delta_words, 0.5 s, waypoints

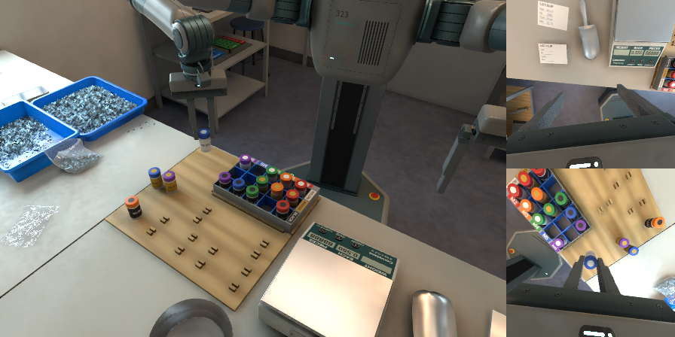R -130 533 736, -1 100 0, -99 -1 -17, 30. L 420 452 434, 0 100 0, -93 0 36, 128. Base. Camera 689, 0 67 75, 100 0 0

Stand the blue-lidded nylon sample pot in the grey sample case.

R right 136 down 2 near 21 tipaway 0 close 10 L right 1 tipaway 0 B500500500
